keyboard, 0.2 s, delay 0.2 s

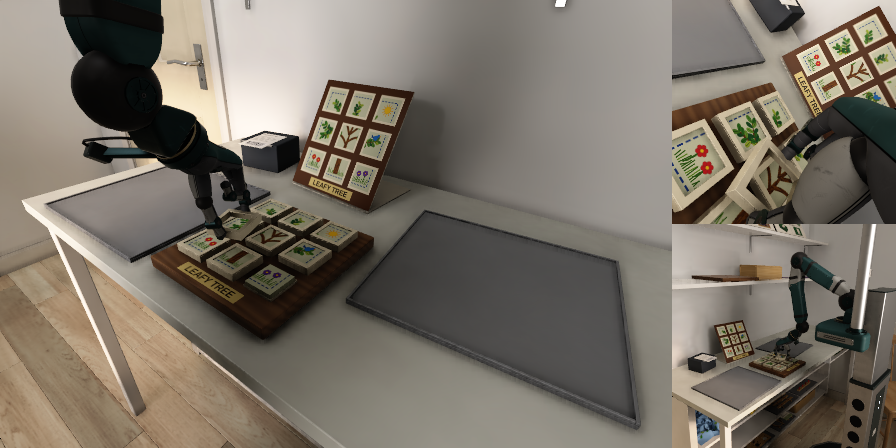R -154 263 473, 17 99 -1, 33 -4 94, 36, tips 15 12 124, 15 80 125, 7 45 63. Camera 351, 1 50 87, 100 -2 0

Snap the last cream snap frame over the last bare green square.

> d16 f8 s21 e4 x15
